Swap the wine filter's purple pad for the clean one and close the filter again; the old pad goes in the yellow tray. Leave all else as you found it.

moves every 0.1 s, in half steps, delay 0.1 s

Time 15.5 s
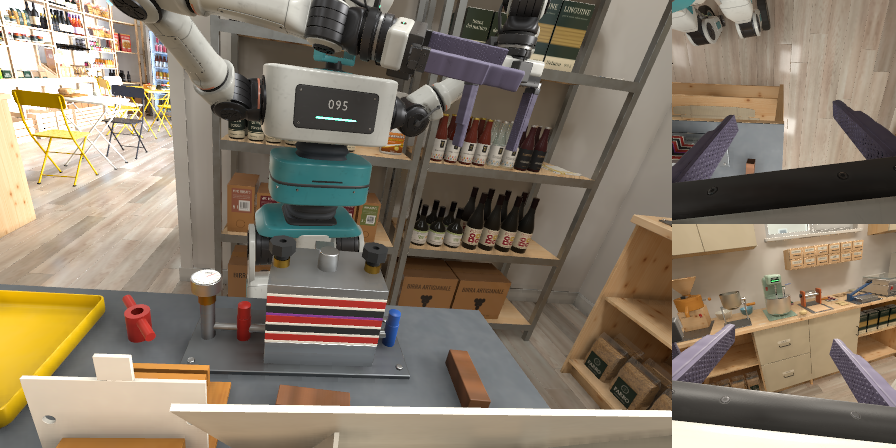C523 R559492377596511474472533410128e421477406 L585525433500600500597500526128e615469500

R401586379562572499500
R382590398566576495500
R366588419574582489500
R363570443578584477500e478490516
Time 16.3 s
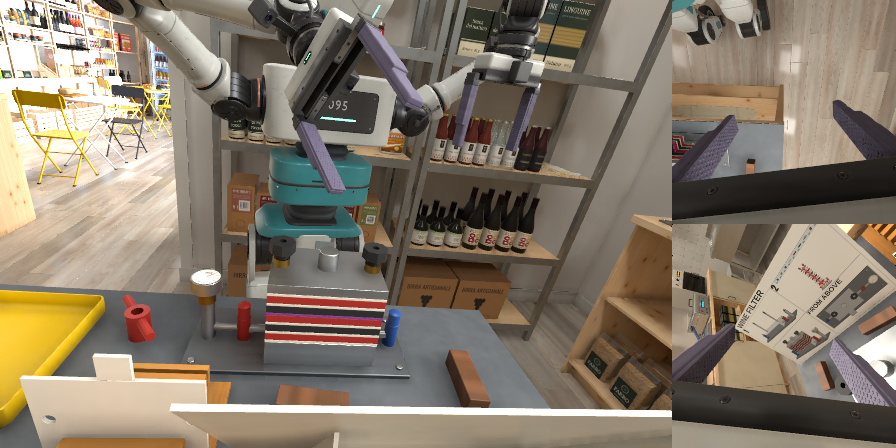C523 R507519346537557427467582547128e410475412 L585525433500600500597500526128e615469500

R412504508547572461500e487482522
R402510510547576463500e480492518
R387520511548582465500
R378528515550584467500
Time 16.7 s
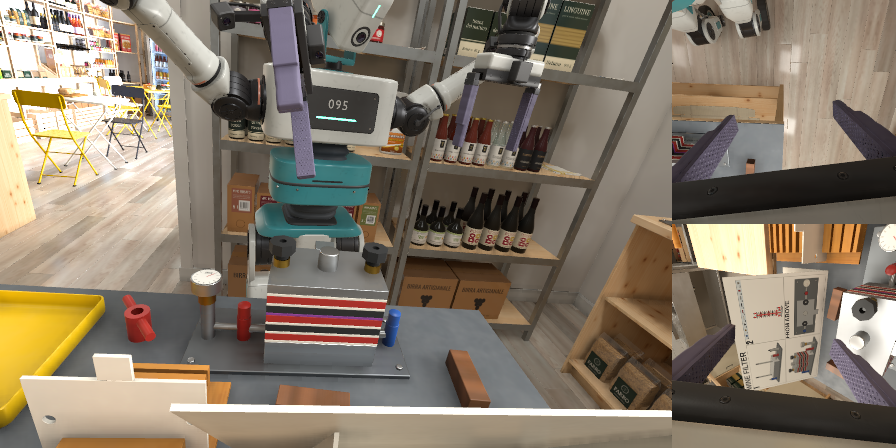C523 R485522348515576436528559576128e404473416 L585525433500600500597500526128e615469500

R380532526548580473500
R390530536547574479500e467526503
R405526546544568483500e469528502
R420520549540560486500e473524504
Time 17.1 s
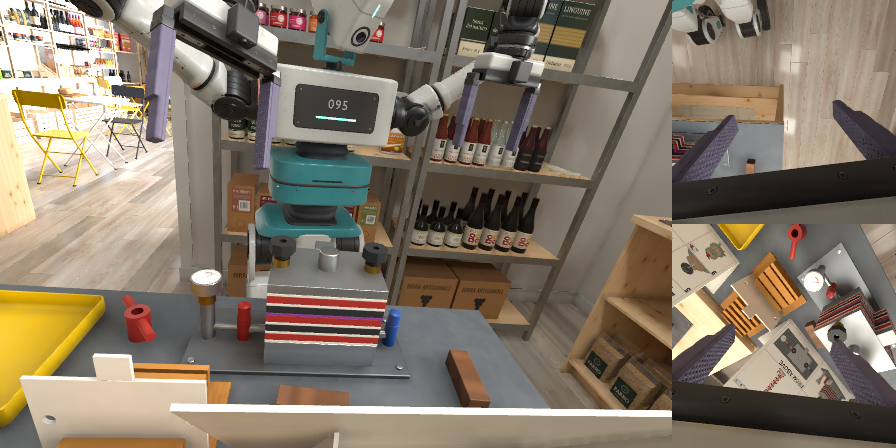C523 R463528355502592460573526563128e398477418 L584525433500600500597500526128e615469500

R433514547535552489500e476520505
R444510545532544492500e481518504
R455506542529536496500e485516503
R464502535523530497500
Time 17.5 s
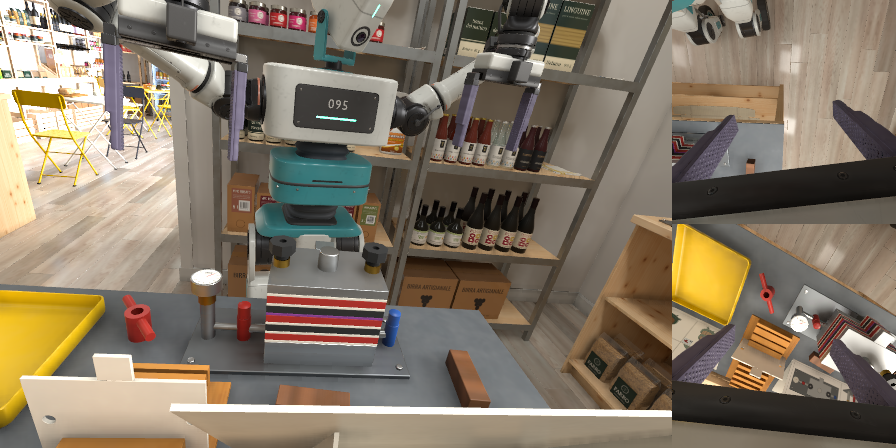C523 R449531366499599486593506535128e392483419 L584525433500600500597500526128e615469500

R473502529519524498500
R481500523515516499500
R487500514510510500500
R492500507
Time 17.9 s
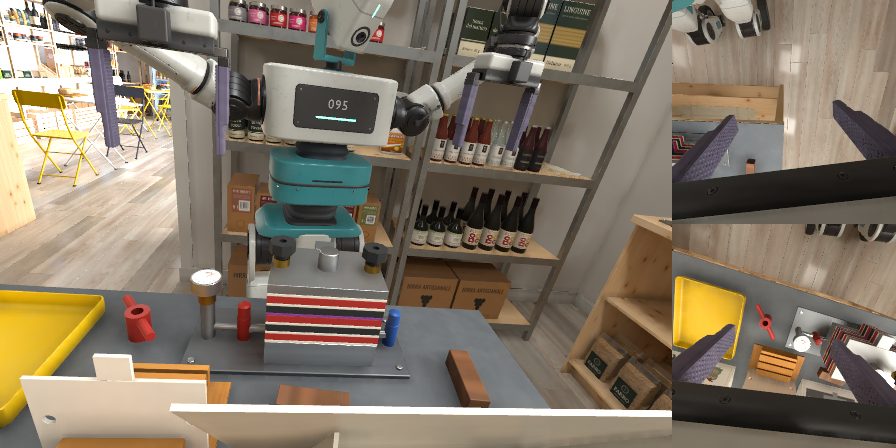C523 R444532372500600499598500520128e389485420 L584525433500600500597500526128e615469500

hold
R502500500500500500500
hold
hold
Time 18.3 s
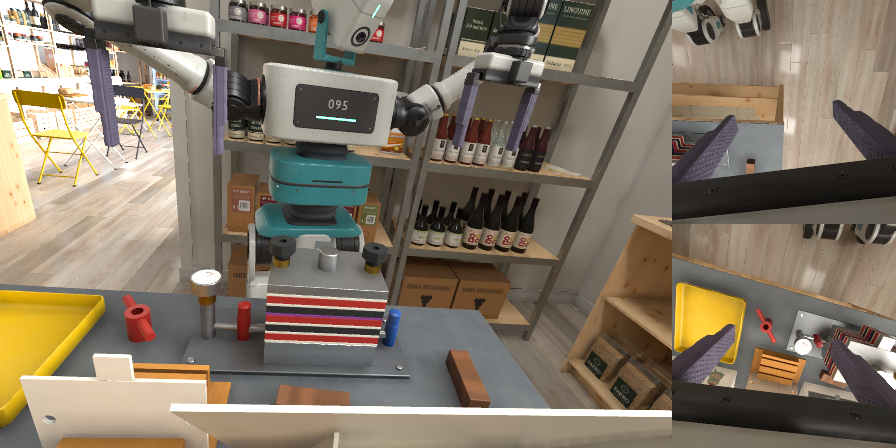C523 R443532372500600500598500519128e389485420 L585525433500600500597500526128e615469500

hold
L502498500500498502500
L506496501498496502500
L508494502497492504500
L512492502497488505500e505508517
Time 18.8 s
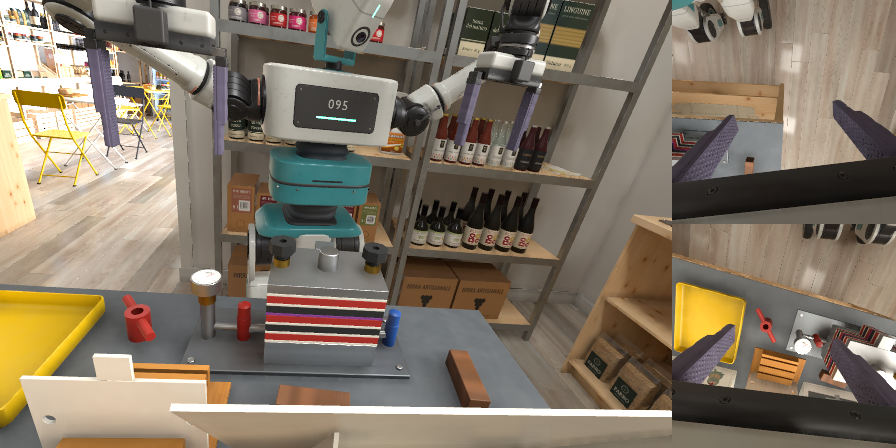C523 R443532372500600500598500519128e389485420 L585525433499600499596501528128e616469501

L516490503494486509500e505510526
L518490504494482511500e510516531
L522488504493480513500e512520531
L525486505493478515500e513524533
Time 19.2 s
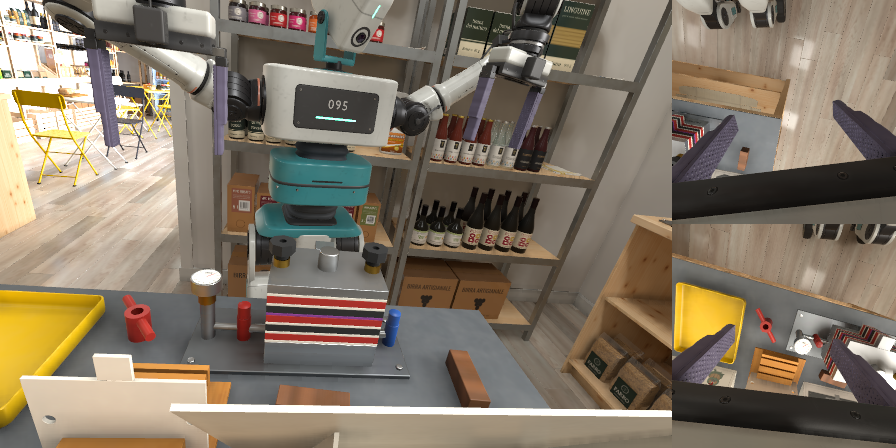C523 R443532373500600500598500519128e389485420 L589522434492599494591510539128e617472506

L525486505490476516500e515528536
L525488505490474520500e515534536
L525488505491474523500e515540536
L525488505493474525500e516544532
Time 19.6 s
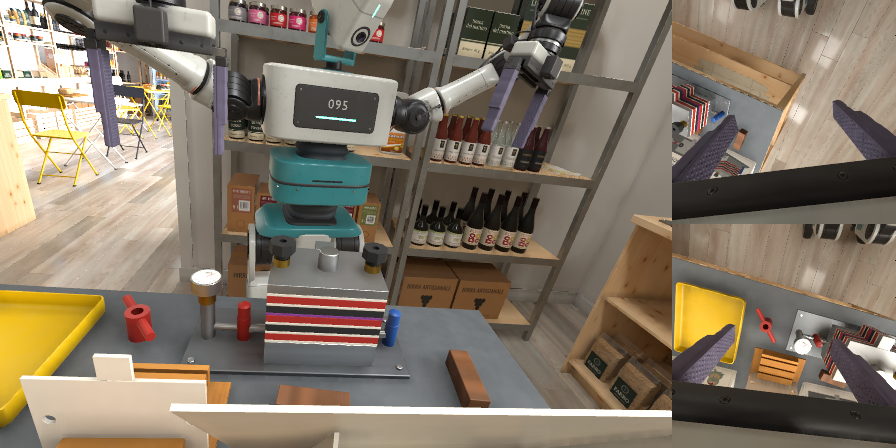C523 R443532373500600500598500519128e389485420 L595519435477596482578529556128e622481516

L524490503492474529500e516548530
L520492500492474531500e519556526
L517494497493476533500e518558520
L513496495495480536500e518562512
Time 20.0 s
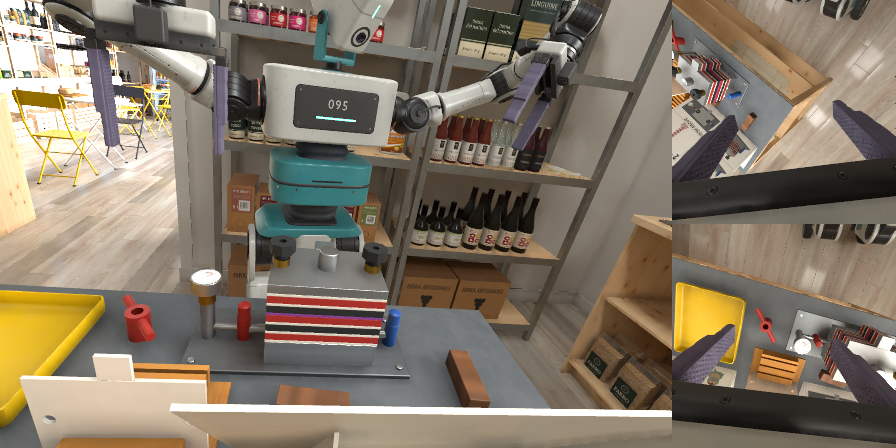C523 R443532373500600500598500519128e389485420 L600517435459586470555549567128e626494522

L508496489494484538500e518564504
L501496486496486538500
L494494480498488538500
L489494475500494539500e518560471
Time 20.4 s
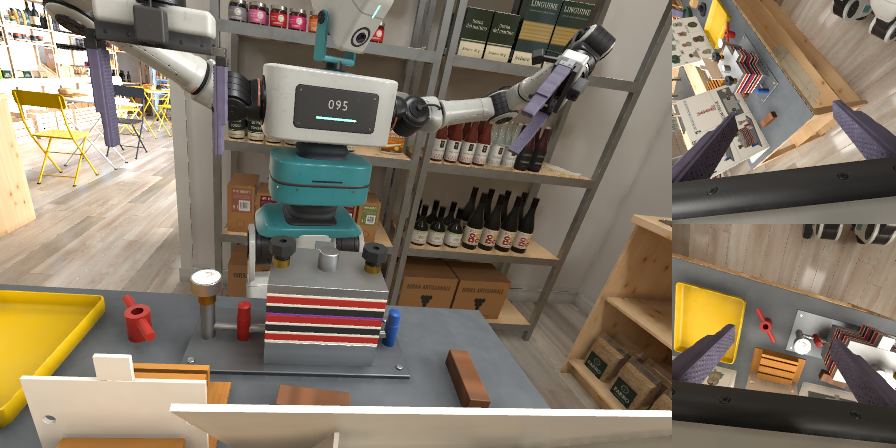C523 R443532373500600500598500519128e389485420 L600516432439570462530565570128e630508521

L482492470502498539500e517560457
L470490465505502536500e515556446
Re500496500 L463486462508506532500e511546439
L456478458508508530500e508532432
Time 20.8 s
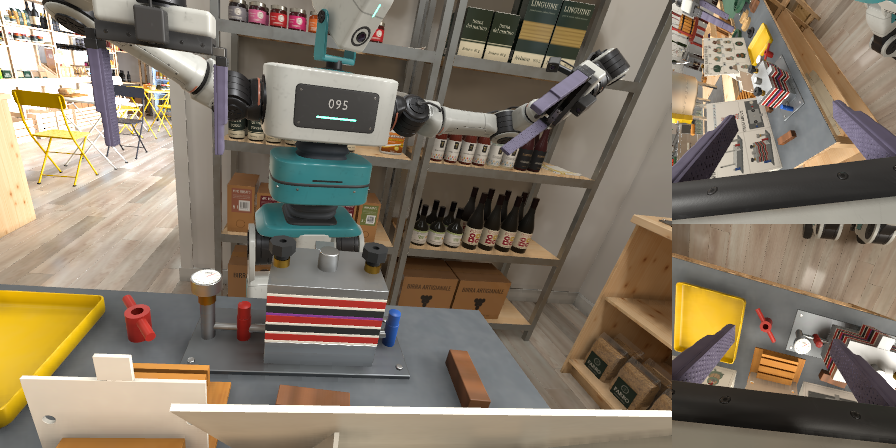C523 R443531372500600500598500519128e389485420 L596514425424553463513568572128e632518513

R498500500 L447474458511512527500e505522426
L441474459512514521500e500512420
L435470460513516517500e496500420
L428470463514516511500e493484425
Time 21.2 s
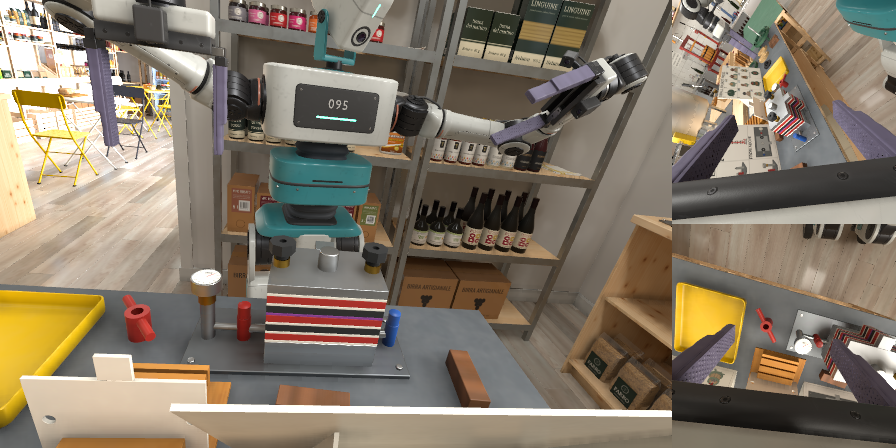C523 R443531372500600500598500519128e389485420 L583508416412541476508563577128e633524496

L425472466515516505500e489474424
Re500502500 L423482468518516500500e483464423
L427496470520516492500e478458430
L434510474519516486500e475452435
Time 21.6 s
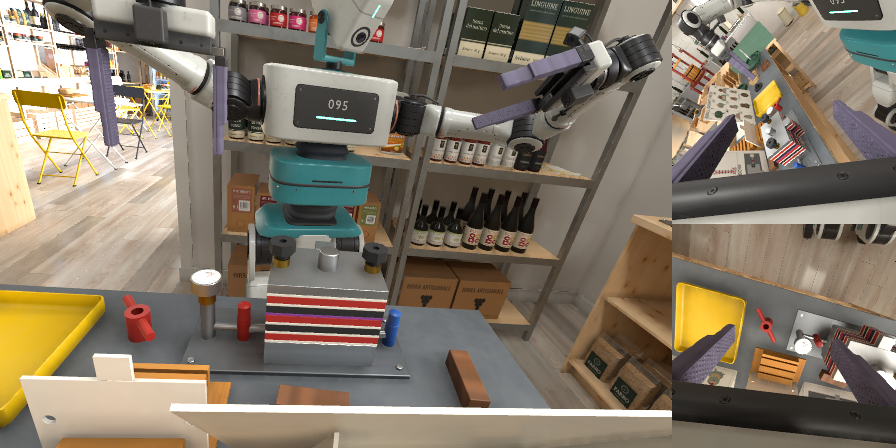C523 R443532372500600500598500519128e389485420 L565504408410543496520550584128e629515473

L444524476518514483500e473454443
L455534478516510481500e474454458
L467540483515508479500e474454466
L477542485513508478500e474458468
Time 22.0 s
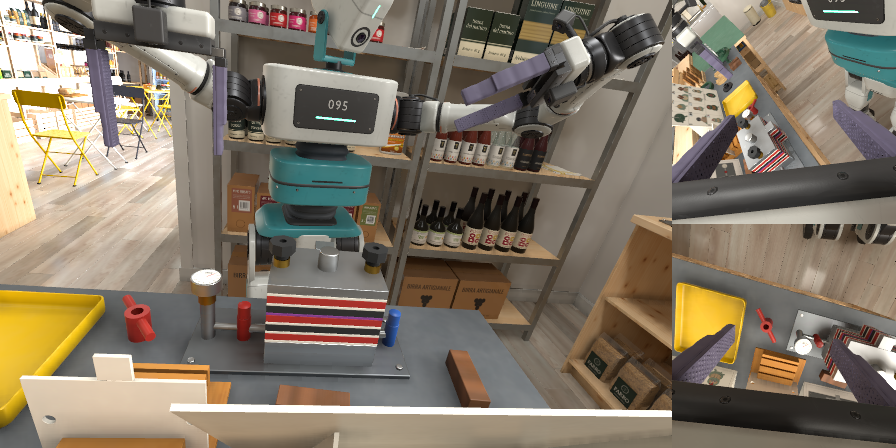C523 R443532372500600500598500519128e389485420 L555510403416553510533536587128e624507464

L482542486511506476500e473460472
L490540488511504476500e474462478
L496534489509502477500e474462478
L502530490509502477500e475466484
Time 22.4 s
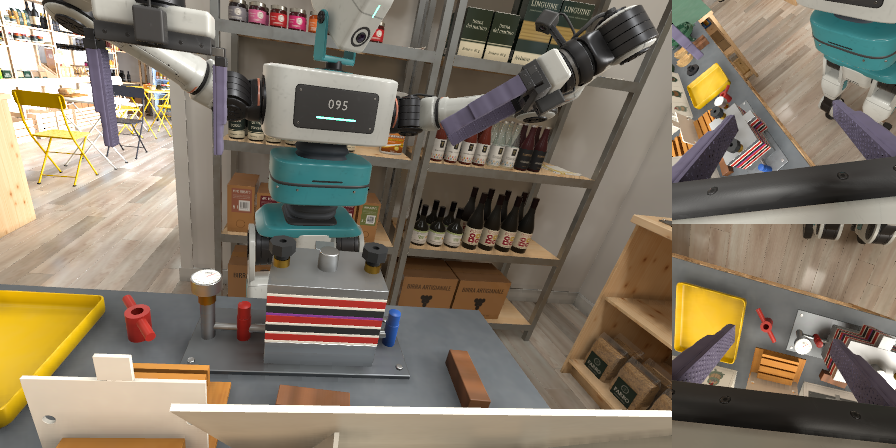C523 R443532372500600500598500519128e389485420 L552519401427566520543521588128e618498458

L506526493506500479500e476466487
L508522493506500481500e477468491
L511518494506500481500e479470494
L511516494504498482500e481474492
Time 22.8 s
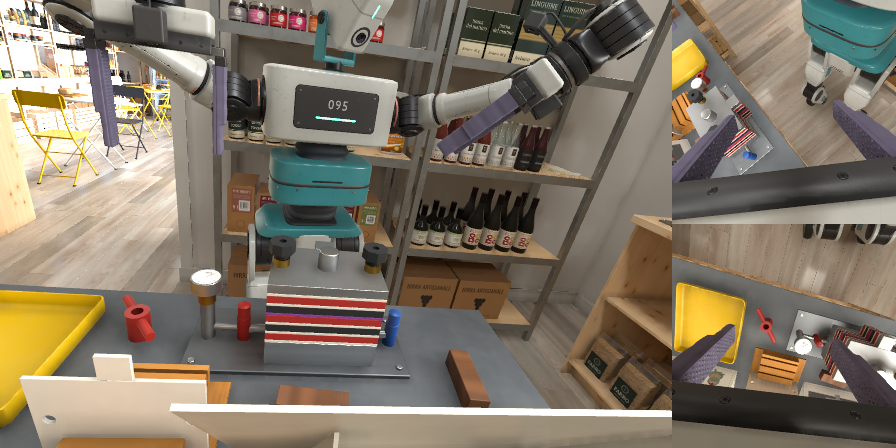C523 R443532372500600500598500519128e389485420 L553524399438575524545509589128e613491454

L511512494503498486500e484478497
L511508496502500488500e486482497
L509506498502500490500e488484498
L506506499502498492500e492488498
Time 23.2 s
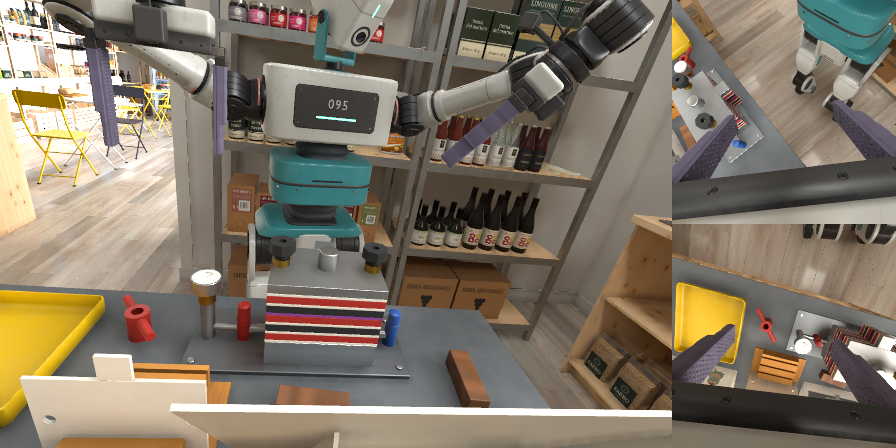C523 R443532372500600500598500519128e389485420 L555526398446580526545502589128e609486453

L504504499
L502500498500500498500
hold
hold
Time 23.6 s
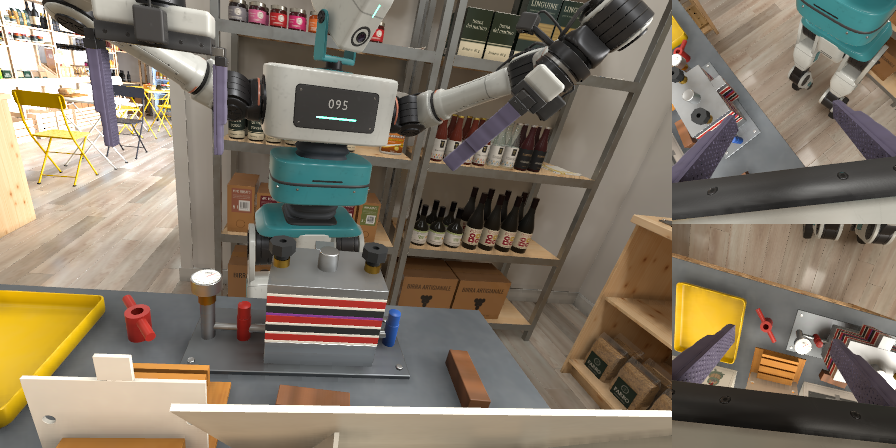C523 R443532372500600500598500519128e389485420 L556527398449582526545500589128e608484453

hold
R519504498500504500460 L502510488501492506460
R538508494500508500460 L503522474501484513460
R557512491500510500460 L507528465504478519460
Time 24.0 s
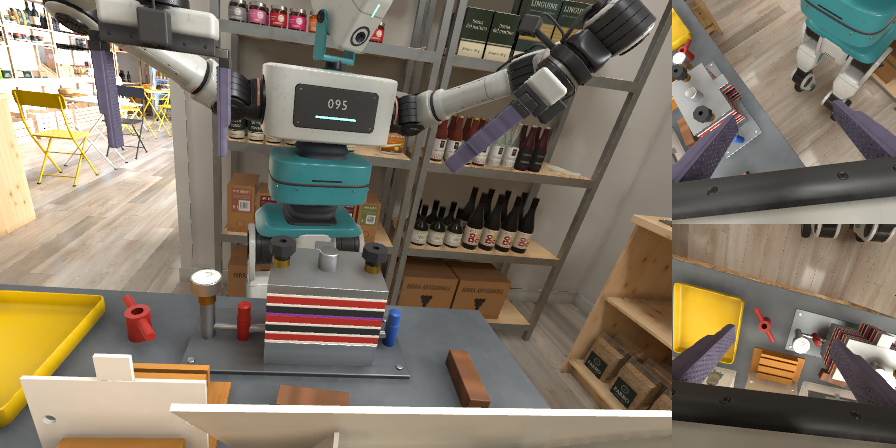C523 R447533372500600500599500516120e392484418 L556529395444579523539501592128e609487452

R570514490500512500460 L508530461504474521500
R582518489500514500460 L507532458504474521460
R595520487500516498460 L507532458504474521460
R601520486500518498500e576482467 L507532458504474521468
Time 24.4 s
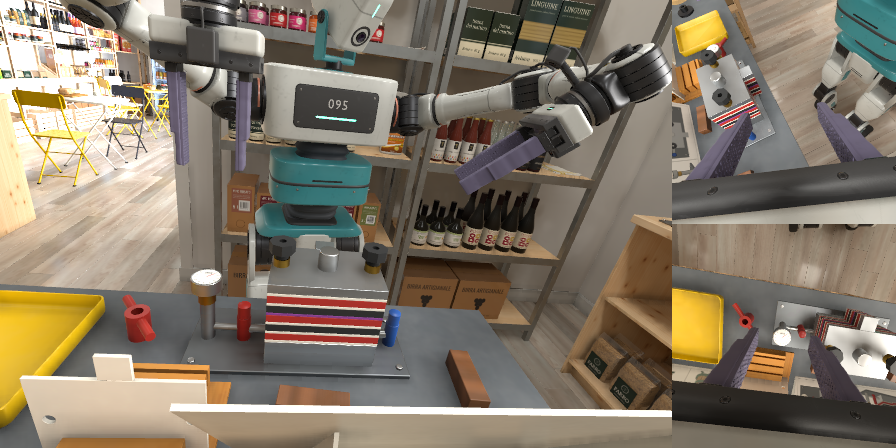C523 R465536369500600501600500505048e404481411 L558536386428568513520503598088e613496452

R603520485498518500500e582484470 L509532457504474521500
R603522485498518500500e586492471 L509530459504474521500
R603522485500518498500e589498474 L508528461504476519500
R601522484498520498500e592502478 L507524467503480517500
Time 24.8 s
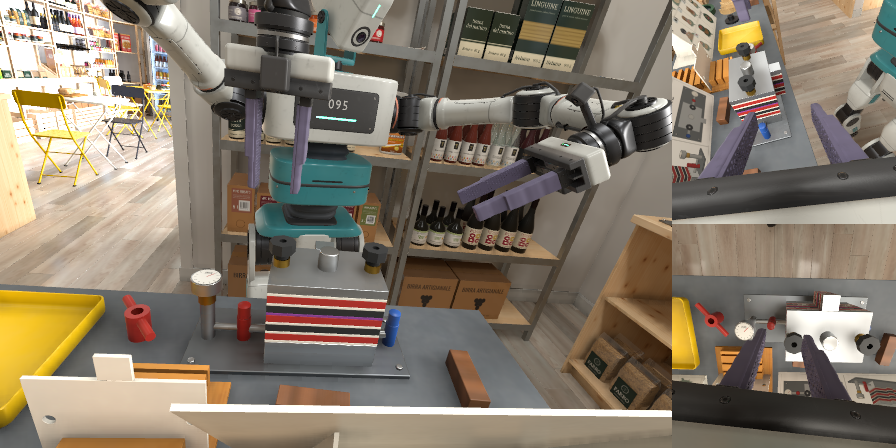C523 R485541366499600501600501493048e419479405 L560542378418557502503501600061e615502452

R601522484498520500500e595508483 L505518475501484513500
R601520484498518500500e599514488 L503508486501490506500
R601522486498516498500e600518492
R588528488498516498500e589524496
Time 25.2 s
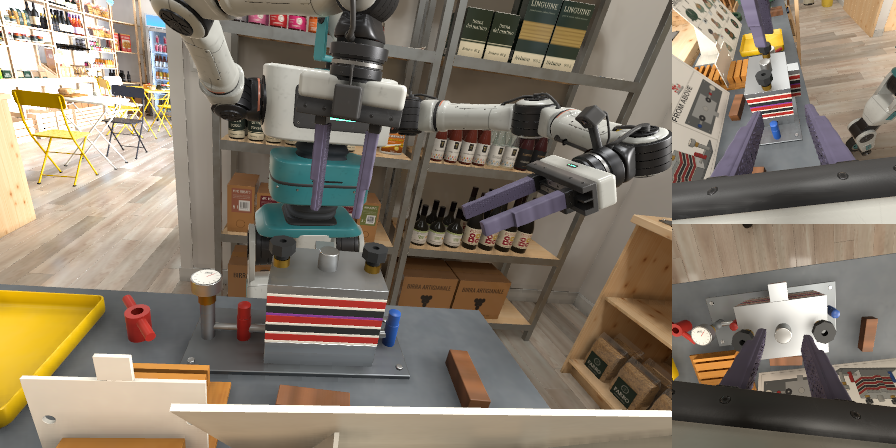C523 R508545363499600500598501478048e441480401 L561546373414550494493500600056e617507452

R570534488498514498500e572528497
R543546491498510500500e542526496
R520554494498506500500e514524493
R505548497498504498500e498518489
